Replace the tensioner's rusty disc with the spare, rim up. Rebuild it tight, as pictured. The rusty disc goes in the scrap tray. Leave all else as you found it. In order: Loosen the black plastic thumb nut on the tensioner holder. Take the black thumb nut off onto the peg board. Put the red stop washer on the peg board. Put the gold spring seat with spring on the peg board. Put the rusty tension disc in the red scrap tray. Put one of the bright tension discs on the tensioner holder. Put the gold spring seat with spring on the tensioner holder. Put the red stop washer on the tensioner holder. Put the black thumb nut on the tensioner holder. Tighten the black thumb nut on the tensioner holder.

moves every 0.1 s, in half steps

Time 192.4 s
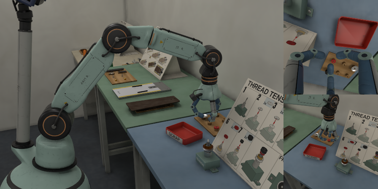C521 R560640540501600501483500599032t500476633i521512632m479512633e477557536

R469472409
R476476405
R482480402
R487486400
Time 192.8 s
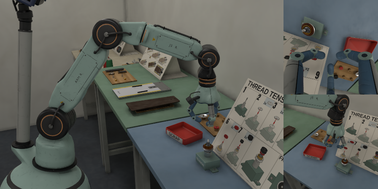C521 R555635519500600501483500599032t500476633i521512632m479512633e471552529

R491494399
R494500411
R496504427
R496504448
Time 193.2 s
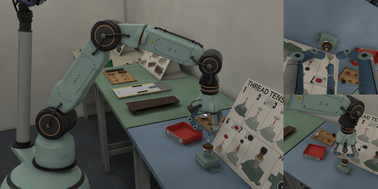C521 R553635501500600500483500599032t500476633i521512632m479512633e472552523

R499502467
R499500486
hold
hold
hold
